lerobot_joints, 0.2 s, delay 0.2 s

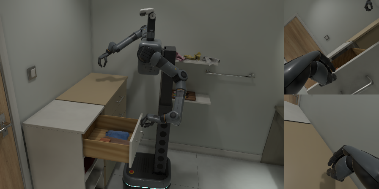R joints 92 105 -117 125 72 -24 28, 523 -351 1132, 0 1 -100, 94 33 1, 8, tips 17 35 123, 25 59 124, 6 59 124, -14 59 120. L joints -65 -1 35 87 -47 75 55, 36 437 953, 56 -8 -83, -83 4 -56, 5, tips 17 -36 123, 24 -58 124, 6 -58 125, -13 -40 67. Torso joints 842. Base. Camera -30 1776 1735, 6 -92 -38, -99 -9 5
{"right_j1.pos": 92.3, "right_j2.pos": 105.4, "right_j3.pos": -116.9, "right_j4.pos": 125.2, "right_j5.pos": 71.5, "right_j6.pos": -24.4, "right_j7.pos": 28.5, "right_grip.pos": 8, "right_thumb_x.pos": 16.8, "right_thumb_y.pos": 34.9, "right_thumb_z.pos": 123.3, "right_index_x.pos": 24.6, "right_index_y.pos": 59.0, "right_index_z.pos": 124.2, "right_middle_x.pos": 5.6, "right_middle_y.pos": 59.3, "right_middle_z.pos": 124.3, "right_ring_x.pos": -13.7, "right_ring_y.pos": 59.1, "right_ring_z.pos": 120.5, "left_j1.pos": -65.3, "left_j2.pos": -1.4, "left_j3.pos": 35.3, "left_j4.pos": 86.8, "left_j5.pos": -47.1, "left_j6.pos": 75.1, "left_j7.pos": 54.8, "left_grip.pos": 5, "left_thumb_x.pos": 17.0, "left_thumb_y.pos": -35.9, "left_thumb_z.pos": 123.3, "left_index_x.pos": 24.5, "left_index_y.pos": -57.8, "left_index_z.pos": 124.3, "left_middle_x.pos": 5.6, "left_middle_y.pos": -57.6, "left_middle_z.pos": 124.6, "left_ring_x.pos": -13.1, "left_ring_y.pos": -40.3, "left_ring_z.pos": 66.7, "t1.pos": 842.0, "forward.pos": 0.0, "left.pos": 0.0, "turn_left.pos": 0.0}

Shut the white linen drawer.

{"right_j1.pos": 92.3, "right_j2.pos": 105.3, "right_j3.pos": -117.0, "right_j4.pos": 125.1, "right_j5.pos": 71.6, "right_j6.pos": -24.3, "right_j7.pos": 28.5, "right_grip.pos": 8, "right_thumb_x.pos": 16.9, "right_thumb_y.pos": 34.7, "right_thumb_z.pos": 123.3, "right_index_x.pos": 24.1, "right_index_y.pos": 59.1, "right_index_z.pos": 124.2, "right_middle_x.pos": 5.6, "right_middle_y.pos": 59.4, "right_middle_z.pos": 124.3, "right_ring_x.pos": -14.0, "right_ring_y.pos": 59.1, "right_ring_z.pos": 120.4, "left_j1.pos": -60.6, "left_j2.pos": -0.9, "left_j3.pos": 30.7, "left_j4.pos": 77.2, "left_j5.pos": -43.8, "left_j6.pos": 75.4, "left_j7.pos": 43.4, "left_grip.pos": 6, "left_thumb_x.pos": 16.9, "left_thumb_y.pos": -35.7, "left_thumb_z.pos": 124.0, "left_index_x.pos": 24.4, "left_index_y.pos": -57.9, "left_index_z.pos": 124.4, "left_middle_x.pos": 5.6, "left_middle_y.pos": -57.7, "left_middle_z.pos": 125.0, "left_ring_x.pos": -13.1, "left_ring_y.pos": -40.5, "left_ring_z.pos": 67.3, "t1.pos": 842.3, "forward.pos": 0.1, "left.pos": 0.1, "turn_left.pos": 0.0}
